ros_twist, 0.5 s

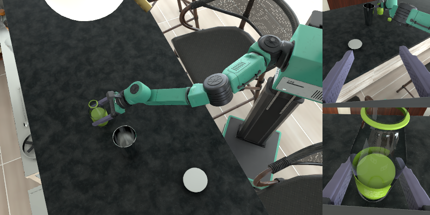R 467 -766 1088, 47 -72 -50, -83 -56 3, 66. L 371 32 1383, 14 -89 -43, -96 -23 17, 80. Camera 821 -313 2070, -44 -19 -88, -37 93 -2

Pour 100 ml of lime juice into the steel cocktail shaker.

right_twist: {linear: {x: -0.054, y: 0.094, z: 0.051}, angular: {x: -0.28, y: 0.54, z: -0.20}}
right_gripper: {position: 0.055}
left_twist: {linear: {x: 0.000, y: 0.001, z: 0.000}, angular: {x: 0.00, y: 0.00, z: 0.00}}
left_gripper: {position: 0.080}
